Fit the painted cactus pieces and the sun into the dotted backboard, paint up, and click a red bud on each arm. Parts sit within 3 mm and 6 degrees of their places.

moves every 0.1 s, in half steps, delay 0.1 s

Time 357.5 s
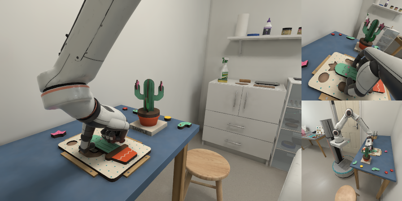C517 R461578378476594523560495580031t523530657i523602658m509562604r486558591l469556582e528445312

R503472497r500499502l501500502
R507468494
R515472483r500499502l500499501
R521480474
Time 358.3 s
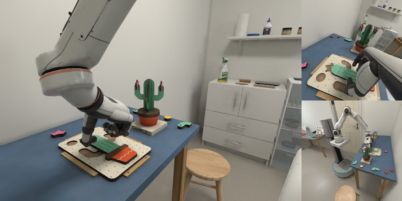C517 R464571374476594524560495580030t523531657i523602658m509562605r486557594l470555585e534440309

R492478503t500503498i500497498
R479460508t500503499i500497499r500500499
R450468519502498501500t500502499i500498499r500500499
R424490531501496503500t500502499i500498499
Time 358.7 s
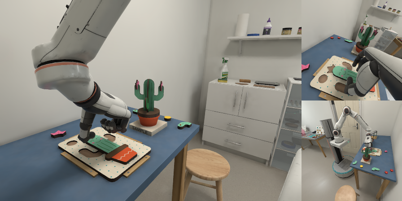C517 R460565375476594524560495580026t523533655i523600657m509562605r486557594l470555585e533441310

R411506536501496503500t500500499i500500499r500500501
R411508536503496503500
R410508533504496506500i500501500
R409506535504494506500
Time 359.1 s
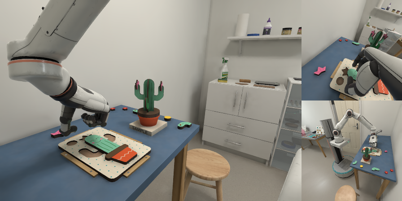C517 R440567383474594524558495581026t523533654i523600656m509562605r486557594l470555585e522453314

R412506534504494506500
R415508531504494506500
R431512526
R452514518502498505500
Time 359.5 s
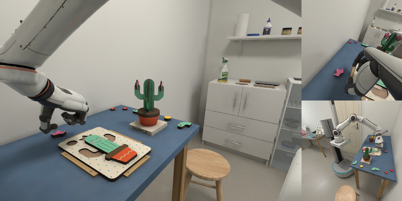C517 R421569390472593524555495583026t523533654i524600656m509562605r486557594l470555585e513468317

R475508511502498505500
R494502504
hold
hold
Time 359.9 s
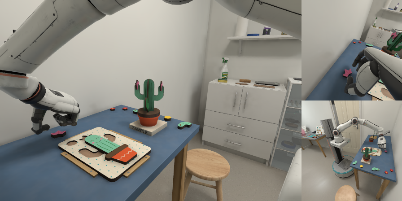C517 R416570392470592525555495584026t523533654i524600656m509562605r486557594l470555585e511472318

R491514516
R480530528
R486534526502500501500
R493524515
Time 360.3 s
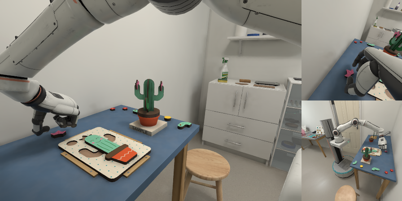C517 R413575396470592525555495584026t523533654i524600656m509562605r486557594l470555585e509480320

R497520505
R502524501
R503520499
R503514499
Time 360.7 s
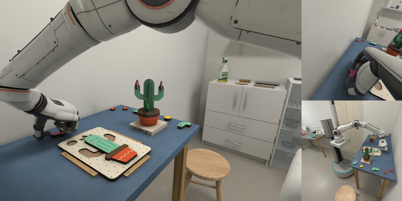C517 R413581397470592526555495584026t523533654i524600656m509562605r486557594l470555585e508483320

R502512501
R502510501
hold
hold
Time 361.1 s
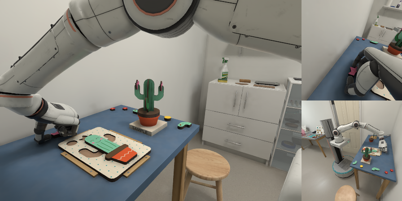C517 R412583397469592526554495584026t523534653i524600656m509562605r486557594l470555585e507484321

Rt501499502
hold
Rt501503502i500498501
R504494500500502500500t501506501i501496501
R506484501i500495500
R505484503i500495500
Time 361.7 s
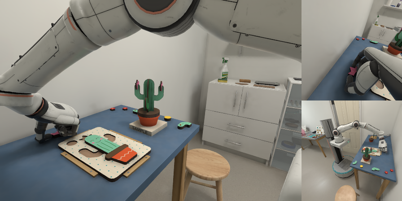C517 R413581397469592525555496583019t524539655i524596657m509562605r486557594l470555585e508483321

Ri501495500
Rt500501500i501495500
R503498499t500502500i501495500
Rt500503500i500495500
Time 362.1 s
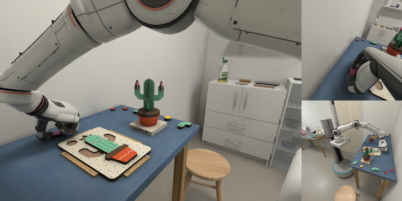C517 R413581397469592526555495583014t525541655i525590657m509562605r486557594l470555585e508483321

Rt500503500i500495500
Rt500500499i500498499r500500499
Rt500503498i501496498m500500497r500500497l500501498
Rt500504497i501496497m500499495r500500496l501500496
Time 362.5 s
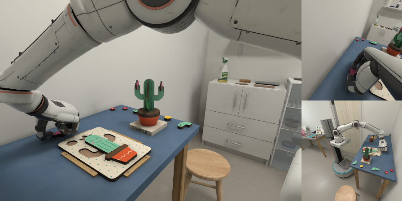C517 R413580397469592526555495583013t524541655i525588657m509562604r486557593l470556584e508483321

Rt500504499i500496499r500500496l501501496
R503490499m500500495r500500496l501501496
R504474500m500500495r500500496l500501497
R514460498500496500500i501496498r500501496l500500497
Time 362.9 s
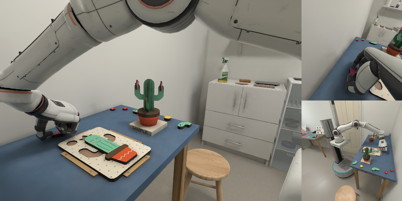C517 R413579397469592526555495583013t524541655i525588657m509561597r486557588l470557579e508481320

R534452494500488500500m500501497r500501497l500501497
R553460489500478500500r499501497
R564476485500472500500t501506498i501495498m500501497r499501497l500501498
R567490484498470499500m500501497l500501498
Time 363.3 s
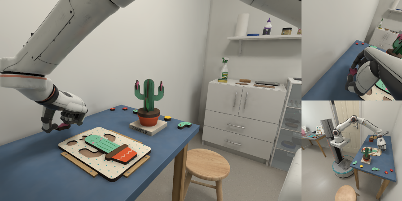C517 R422571395465591521542495591013t524540655i525588657m509562594r486558584l469558575e518461319

R567494484498468499500t501507497i501494497m500501497r500501497l500501498
R567494484498470499500t500508497m500501497r500502498l500501498
R568494485498470499500i501493497r500502498
R557502487498474499500r500502498
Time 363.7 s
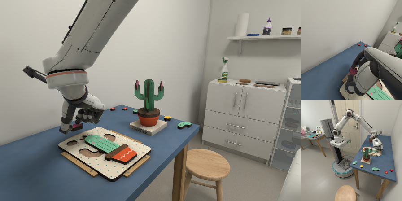C517 R436570391462592512518495598014t524541655i525588657m509564590r486560581l469559573e530446319

R542516491498484499500
R520518494499492497500
R509508500
R504500500500500500500
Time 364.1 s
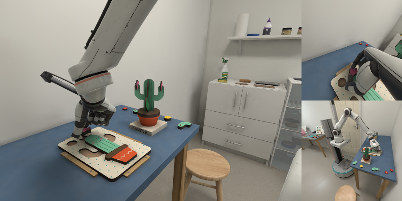C517 R442573389462592508510496599014t524541655i525588657m509564590r486561580l469559573e533444320

Rt501506498i501495498m500501499l501500499
Rt500504498i500496498m500500501l501500500
R500496500m500499502r500499502l501499502
Rm500499503
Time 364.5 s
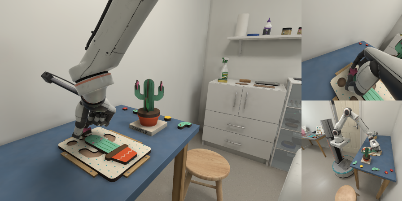C517 R442573389462592508510496599014t524541655i525588657m509563590r486561580l469559573e533444320

Rr500499502l501499502
R504502502
R502506505
R500510504m500500501r499500501l500500501
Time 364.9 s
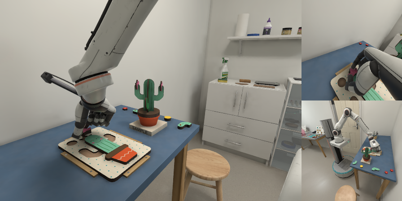C517 R442574390462592508510496599014t524540655i525588657m509563592r486560582l470558575e533444320

R502510501
R505510498
R505508498502498501500
R505506498
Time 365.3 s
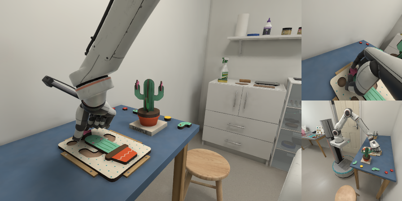C517 R442577390462592508509495599014t524540655i525588657m509563593r485560583l469558576e531446321

R503504499
R503504499
R503504499
R502502501
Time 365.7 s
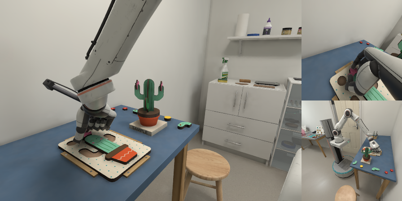C517 R442578389462592508509495599014t524540655i525588657m509563593r485560583l469558576e531446321

R502500501
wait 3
Rt500502499i500498499
Rt499500500i500499500
Rt500499500i500501500
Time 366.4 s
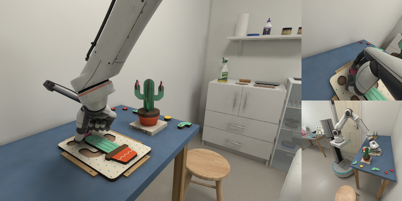C517 R442579390462592508509495599014t524540655i525588657m509563593r485560583l469558576e531446321

Rt500498500i500502500
Rt500497500i499504500m500500501
Rt500497500i499506500m500499506r500498504l501498503
Rt500499500m500499508r501497505l501498504
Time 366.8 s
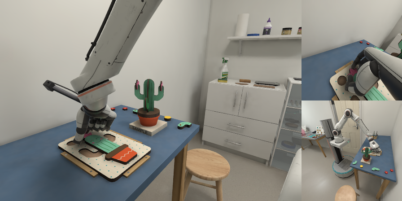C517 R442579390462592508509495599018t524538655i524591657m509563594r485559583l469558576e531446321

Rt500501500m500500508r501497505l500499503
Rm500500506r500498504l500500502
Ri500500499r500500503l501500502
Rr500500503l501500502
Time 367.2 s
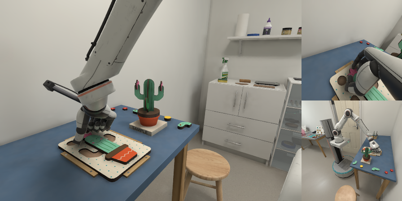C517 R442579390462592508509495599019t524538655i524595657m509562604r486556590l469556580e531446321

R503496499r500501502l501500502
R503492499m500500501r500501502l500500503
R502484501r500501502
R504476500
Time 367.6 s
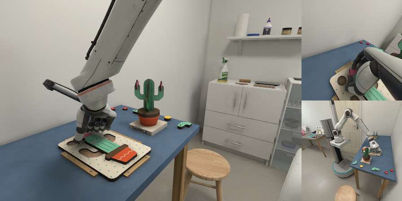C517 R442577390462592508509495599019t524538655i524595656m509562605r486557593l469556584e531446321

R507468499l501499501
R516468494
R529476489
R529484489
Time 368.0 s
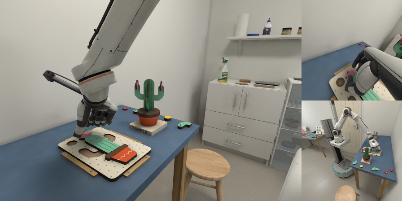C517 R445571388462592509509495599019t524538655i524595656m509562605r486557594l470555585e536441319

R515492496
hold
hold
hold
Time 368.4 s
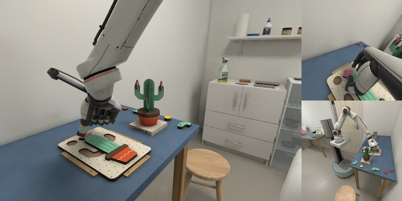C517 R447571388462592508509495599019t524538655i524595656m509562605r486557594l470555585e537440318

R501478516t500495500i500504500
R499458537498498499500
R495454564499492497500
R495460588500486496500
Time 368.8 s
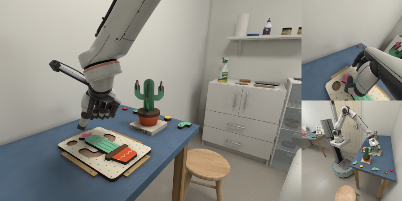C517 R446564396462592507507495600025t524534655i524599656m509562605r486557594l470555585e540439321

R498468600500484496500
R500472601500484496500
R505476599500484496500
R510480593503482495500
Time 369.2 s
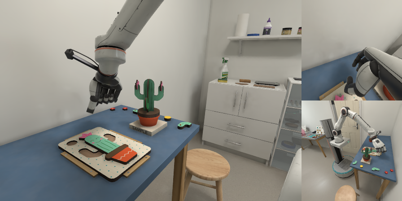C517 R446559417466594501494496600026t524534655i524599656m509562605r486557594l470555585e541442331

R516482584504482495500
R521486574503484495500
R525490565503484495500
R529492557502484496500
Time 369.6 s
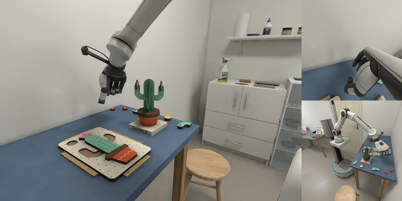C517 R450556433471596498480496598026t524534655i524599656m509562605r486557594l470555585e543447339

R533492553503484497500
R538494551504482495500
R543496546503480493500
R546496543503480493500
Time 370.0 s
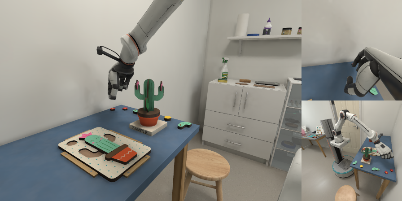C517 R458556444476597496466496594026t524534655i524599656m509562605r486557594l470555585e547449346

R552498539503478493500
R558498537505476494500
R565496536505474494500
R575498532505472494500
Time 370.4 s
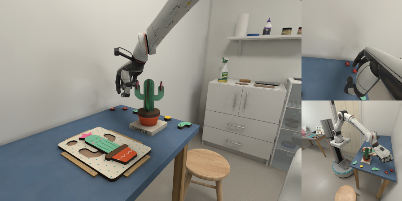C517 R471556453483598495450495586026t524534655i524599656m509562605r486557594l470555585e553450351

R587502527506472492500
R596508516506472492500
R598512501505472494500
R601518487505474494500
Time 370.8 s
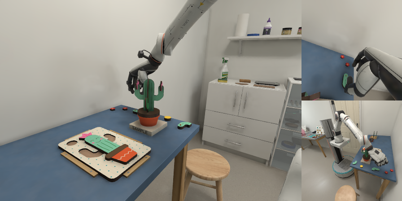C517 R491557457490599497432495573026t524534655i524599656m509562605r486557594l470555585e562448354

R599522475505478494500
R595524466504480495500
R593528461504482495500
R588532457503482495500
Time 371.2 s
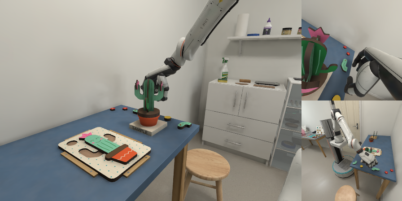C517 R512563451493600501422494562026t524534655i524599656m509562605r486557594l470555585e571443352

R586534452503484495500
R569532459502488496500
R552528469499492497500
R529518480
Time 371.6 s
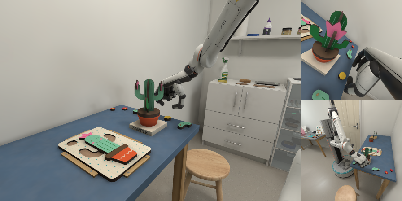C517 R528570443495600503416494554026t524534655i524599656m509562605r486557594l470555585e577440351

R511506490499498497500
hold
hold
hold
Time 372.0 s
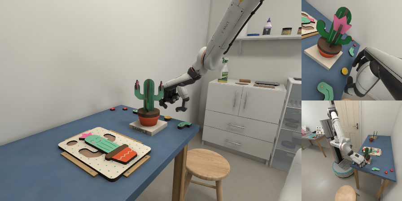C517 R529571442496600503416495553026t524534655i524599656m509562605r486557594l470555585e578440351

hold
R499498497
R498498495
hold
R501498498
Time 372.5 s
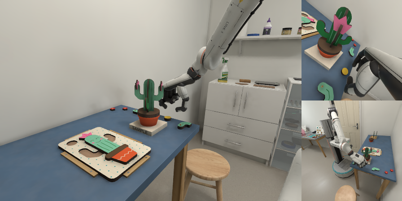C517 R529571442496600503416495553026t524534655i524599656m509562605r486557594l470555585e578440351

hold
hold
R490518493
R480534491500498500500
R480536491
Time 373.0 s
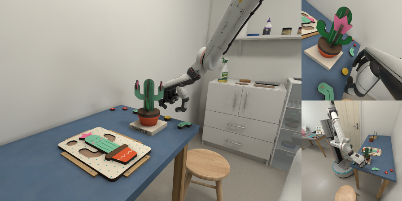C517 R527574441496600503415495553026t524534655i524599656m509562605r486557594l470555585e576442352

R487524494
R495522496
R501524498
R501520498
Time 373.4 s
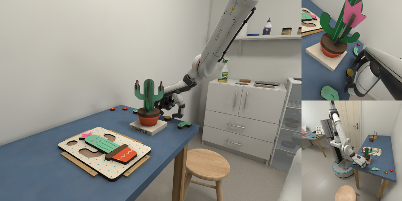C517 R525580440496600502415495553026t524534655i524599656m509562605r486557594l470555585e575445355

R501514498
R501510498
R500506500
R501506498
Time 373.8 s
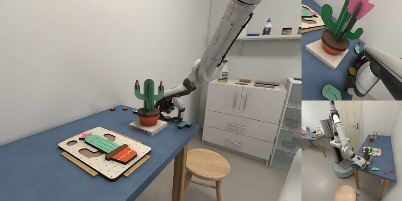C517 R525583440496600503415495553026t524534654i524599656m509562605r486557594l470555585e574446356

Rt499500501
hold
hold
R498492499t500504501i500497500
R497482501501502503500t500506501i500495500
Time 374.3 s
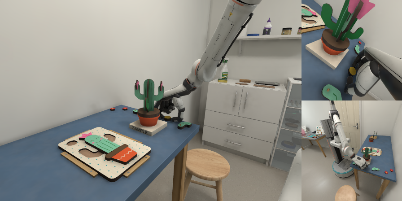C517 R525583440496600502415496553024t524535655i524598656m509562605r486557594l470555585e574446356

R497482501
Ri500495500
Rt500502500i500495500
R501498498i500495500
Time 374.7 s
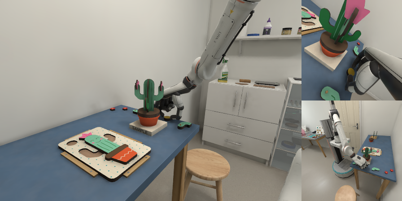C517 R524581441495600503416494553015t524540655i524592656m509562605r486557594l470555585e575445355

Rt501502500i501495500
Rt500503500i500499500
Rt500500499i500499499
Rt500502498i500497498m500500497r500500497l500501498
R501496498m500500495r500500496l500501497
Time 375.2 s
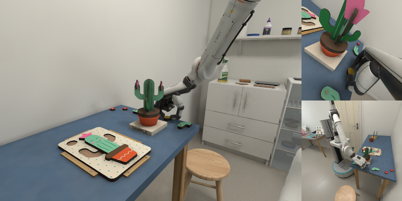C517 R524581441495600503416494553013t524541654i525589656m509562605r486557593l470555584e575445355

R501476498t501503499i501496499r500500496l500500496
R498452499t501504499i501495499m500500496r500500496l500501496
R495424502t501505499m500500496r500500496
R489406504t500506498i500494498m500500496r499501496l501501497
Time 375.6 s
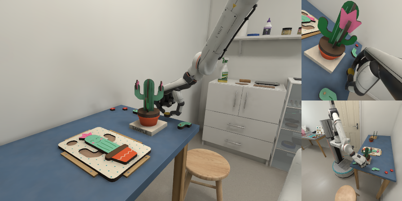C517 R524571441495600503416494554013t524541654i525588657m509562598r486557588l470557579e576440350

R481398509t500507498i501493497m500500496r499501497l500501497
R473396512t500508498m500500496r500501497l500501497
R461400517500504500500i502492497m500501496r500501497l500501497
R451408521504506502500t501509497i501491496m500501497r500501497
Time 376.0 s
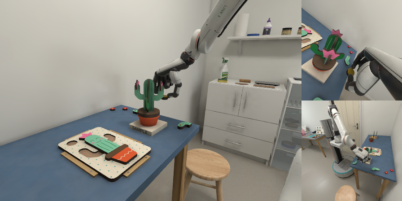C517 R518549444495600503417494555013t524541655i525588657m509562593r486558583l469558575e575434342

R435418525505508503500i501491496m500501497r500501497l500501498
R426432527507508503500t501508497i501492497r500502498l500501498
R412446528508510506500i501493497m500501498r499502498
R407456525511512509500i501492497
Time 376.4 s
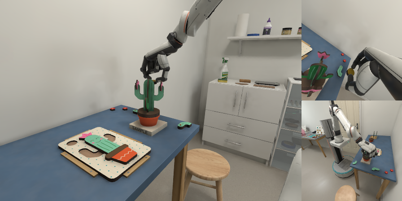C517 R501534451493599508421489560013t524541655i525588657m509564590r486560580l469559573e571434341

R405468516513514510500t502509497i502491496r499501499
R402474508515516511500r500501499
R399480495513518515500
R402486484512518517500
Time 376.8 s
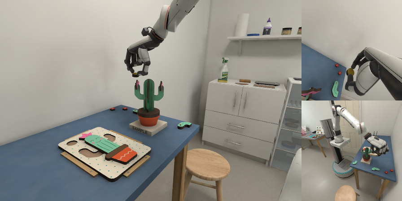C517 R479529453486598517430478568014t525541655i525588657m509564589r486561580l469559572e563436340

R421492479511516514500
R438496476507514510500
R453496478505512509500
R461496480503508508500
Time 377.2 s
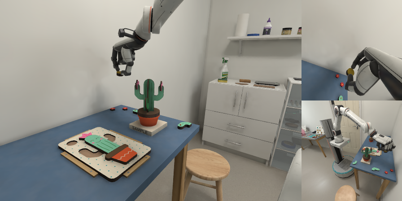C517 R464527449481595524439470573014t525541655i525588657m509564589r486561580l469559572e557436336

R471498482500506504500
R477498483500506504500
R477498483500506504500
R478498481498506504500
